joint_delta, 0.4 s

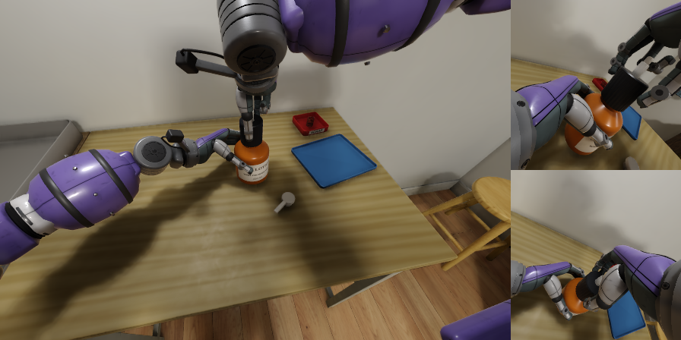R joints 151 34 -114 115 72 -80 103, 531 -104 160, 0 0 -100, 94 -35 0, 57, tips 15 10 124, 24 83 126, 6 83 126, -10 40 66. L joints 93 31 -78 88 115 -23 21, 536 -104 68, -36 -84 -40, -92 40 -1, 79, tips 16 6 125, 21 -87 126, 4 -88 126, -12 -88 122. Torso joints 353. Base. Head -15 48. Camera 183 -20 411, 64 -17 -74, -26 -97 0

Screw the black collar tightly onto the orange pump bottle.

R498497499496501497505491t500505500i500495500m500495500r500500500 L499499498497501497501485t500473503i499519498m500510498r500504500
